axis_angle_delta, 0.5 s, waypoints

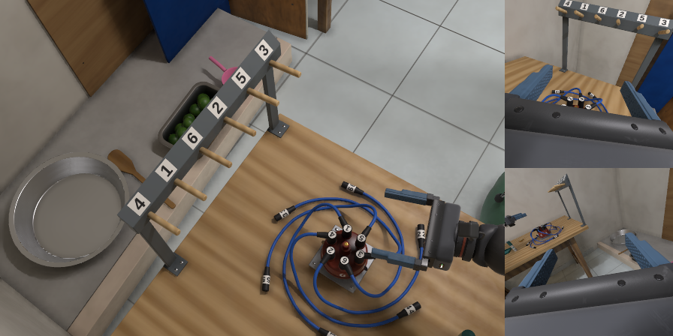R 594 -71 187, 39 92 -7, 92 -39 -10, 110. L 390 698 228, 93 37 -7, 36 -93 -6, 110. Camera 282 1062 1198, 34 -29 -89, -78 -62 -10

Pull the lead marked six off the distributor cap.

right position: 0.0 0.0 0.0; rotation: 0.70 -0.20 0.68 0.1
left position: 1.4 1.2 -0.3; rotation: -0.56 0.02 0.83 18.4; gripper: 9.1
